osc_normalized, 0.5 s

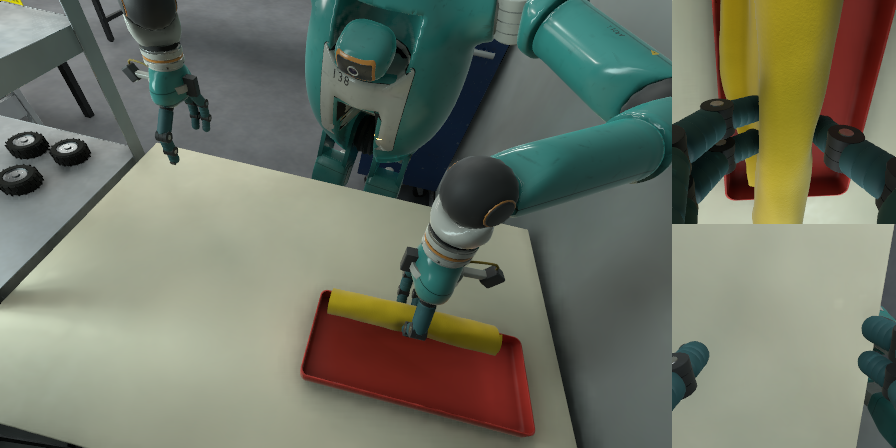R 398 -256 139, 0 0 -100, -97 -22 0, 92, tips 0 -55 146, 12 54 147, -12 54 147. L 533 249 109, 12 3 -99, 97 22 13, 24, tips 0 22 146, 12 -18 146, -12 -19 147. Base. Camera 779 182 552, -61 -18 -77, -40 91 11

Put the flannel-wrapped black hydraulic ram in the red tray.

[0.000, 0.000, 0.000, 0.000, 0.000, 0.000, -0.47, 0.000, 0.000, 0.000, 0.000, 0.000, 0.000, 0.000, 0.000, 0.000, 0.114, 0.240, 0.000, 0.000, 0.000, 0.000, 0.86, 0.000, 0.000, 0.000, 0.000, 0.000, 0.000, 0.000, 0.000, 0.000, 0.000, 0.000, 0.000]
